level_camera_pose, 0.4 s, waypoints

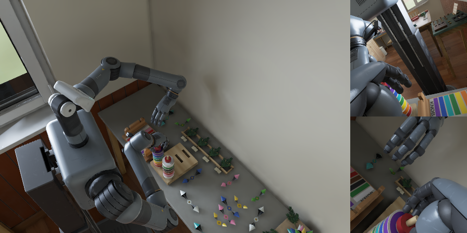R -99 1284 824, 0 100 -1, 64 0 77, 34, tips 17 22 123, 26 72 124, 6 72 124, -14 68 121. L -95 1258 997, -23 97 -9, 47 19 86, 78, tips 16 1 123, 28 -94 124, 6 -94 124, -17 -94 121. Camera 1479, 0 78 62, 100 1 0
R475821456500600499564500577034t500500500i500500500m500500500r500500500 L476815499477597491547519586078t500500500i500500500m500500500r500500500

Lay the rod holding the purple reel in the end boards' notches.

R475821456500600500538500592043t500495500i500504500m500505500r499509500 L481818495466592480519528594079
